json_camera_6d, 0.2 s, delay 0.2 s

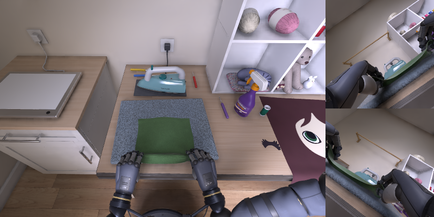R 107 182 603, -23 -32 92, -13 -93 -35, 0, tips 15 48 121, 23 58 126, 4 53 124, -13 50 122, -27 52 109. L -88 188 598, 16 -33 93, -9 93 35, 0, tips 17 -49 120, 22 -57 126, 4 -53 124, -13 -51 122, -27 -54 110. Base. Head 0 50. Camera 1367, 0 -64 -77
{"right": {"position": [0.107, 0.182, 0.603], "rotation": [-0.964, 0.202, -0.173, -0.131, -0.926, -0.354], "gripper": 0.000, "thumb": [0.015, 0.048, 0.121], "index": [0.023, 0.058, 0.126], "middle": [0.004, 0.053, 0.124], "ring": [-0.013, 0.050, 0.122], "little": [-0.027, 0.052, 0.109]}, "left": {"position": [-0.088, 0.188, 0.598], "rotation": [0.984, 0.140, -0.115, -0.092, 0.932, 0.350], "gripper": 0.000, "thumb": [0.017, -0.049, 0.120], "index": [0.022, -0.057, 0.126], "middle": [0.004, -0.053, 0.124], "ring": [-0.013, -0.051, 0.122], "little": [-0.027, -0.054, 0.110]}, "base": [0.000, 0.000, 0.000], "head": [0.000, 0.874]}

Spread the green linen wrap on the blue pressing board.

{"right": {"position": [0.108, 0.176, 0.600], "rotation": [-0.964, 0.203, -0.172, -0.131, -0.926, -0.354], "gripper": 0.020, "thumb": [0.015, 0.029, 0.124], "index": [0.021, 0.062, 0.125], "middle": [0.004, 0.063, 0.125], "ring": [-0.013, 0.062, 0.122], "little": [-0.027, 0.063, 0.109]}, "left": {"position": [-0.091, 0.182, 0.596], "rotation": [0.984, 0.140, -0.114, -0.092, 0.932, 0.351], "gripper": 0.020, "thumb": [0.014, -0.029, 0.124], "index": [0.021, -0.062, 0.125], "middle": [0.004, -0.063, 0.126], "ring": [-0.013, -0.062, 0.122], "little": [-0.028, -0.064, 0.110]}, "base": [0.000, 0.000, 0.000], "head": [0.000, 0.872]}
